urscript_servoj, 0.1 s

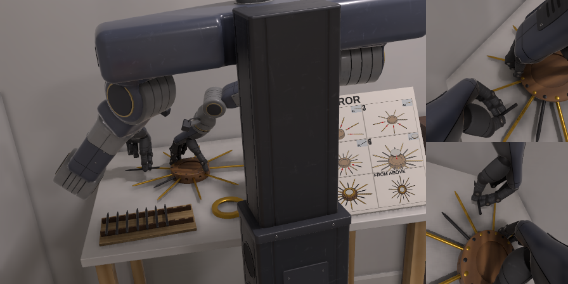R joints 8 73 -105 68 60 -38 35, 537 84 832, -4 1 -100, 75 66 -3, 96, tips 16 -21 119, 21 109 123, 4 107 125, -12 105 122, -28 101 104. L joints 42 47 -65 80 38 -79 11, 542 211 850, -26 6 -96, -94 21 27, 1, tips 15 -38 124, 24 -54 126, 7 -54 126, -10 -42 56, -22 -41 51. Torso joints 603. Base. Camera -773 248 1479, 90 -17 -40, -22 -97 -9
servoj([0.1379, 1.2724, -1.8283, 1.1864, 1.0439, -0.6647, 0.6130]) # right
rq_move(0) # right
set_thumb([0.016, -0.021, 0.119]) # right
set_index([0.021, 0.109, 0.123]) # right
set_middle([0.004, 0.107, 0.125]) # right
set_ring([-0.012, 0.105, 0.122]) # right
set_little([-0.028, 0.101, 0.104]) # right
servoj([0.7253, 0.8176, -1.1314, 1.3931, 0.6666, -1.3866, 0.1854]) # left
rq_move(252) # left
set_thumb([0.015, -0.038, 0.124]) # left
set_index([0.024, -0.054, 0.126]) # left
set_middle([0.007, -0.054, 0.126]) # left
set_ring([-0.010, -0.042, 0.056]) # left
set_little([-0.022, -0.041, 0.051]) # left
set_torso([0.603])
set_base([0.000, 0.000, 0.0000])

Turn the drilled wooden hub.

servoj([0.1429, 1.2668, -1.8333, 1.1852, 1.0386, -0.6519, 0.6035]) # right
set_thumb([0.011, -0.014, 0.120]) # right
set_index([0.022, 0.102, 0.125]) # right
set_middle([0.005, 0.106, 0.125]) # right
set_little([-0.028, 0.101, 0.105]) # right
servoj([0.6472, 0.8256, -1.1236, 1.3193, 0.6234, -1.3632, 0.2995]) # left
rq_move(255) # left
set_thumb([0.016, -0.051, 0.120]) # left
set_index([0.022, -0.048, 0.123]) # left
set_middle([0.006, -0.047, 0.122]) # left
set_ring([-0.010, -0.042, 0.057]) # left
set_little([-0.021, -0.041, 0.051]) # left
set_torso([0.601])
set_base([0.000, 0.000, -0.0003])
